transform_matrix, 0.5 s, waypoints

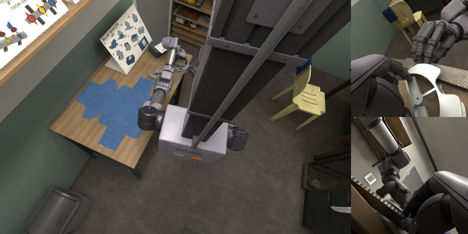R 662 69 839, 61 79 -6, -2 9 100, 0, tips 15 39 124, 21 53 125, 5 53 125, -11 54 122, -29 50 109. L 692 153 855, 1 0 -100, -38 92 -1, 55, tips 16 1 124, 25 -96 126, 5 -43 74, -11 -40 66, -27 -37 60. Base. Camera -300 98 1940, 43 -1 -90, 20 -97 10
right matrix: -0.796 -0.016 0.605 0.662 0.602 0.090 0.794 0.069 -0.067 0.996 -0.062 0.839; gripper: 0.000; thumb: 0.015 0.039 0.124; index: 0.021 0.053 0.125; middle: 0.005 0.053 0.125; ring: -0.011 0.054 0.122; little: -0.029 0.050 0.109
left matrix: -0.925 -0.381 0.014 0.692 -0.381 0.925 -0.003 0.153 -0.012 -0.008 -1.000 0.855; gripper: 0.055; thumb: 0.016 0.001 0.124; index: 0.025 -0.096 0.126; middle: 0.005 -0.043 0.074; ring: -0.011 -0.040 0.066; little: -0.027 -0.037 0.060
base: 0.000 0.000 0.000

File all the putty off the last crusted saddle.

right matrix: -0.795 -0.013 0.606 0.651 0.603 0.091 0.793 0.078 -0.065 0.996 -0.064 0.839; thumb: 0.021 0.074 0.106; index: 0.019 0.031 0.114; middle: 0.005 0.042 0.118; ring: -0.012 0.052 0.121
left matrix: -0.926 -0.377 0.010 0.687 -0.377 0.926 -0.017 0.151 -0.003 -0.019 -1.000 0.846; gripper: 0.083; thumb: 0.017 0.017 0.120; index: 0.027 -0.121 0.117; little: -0.027 -0.038 0.059
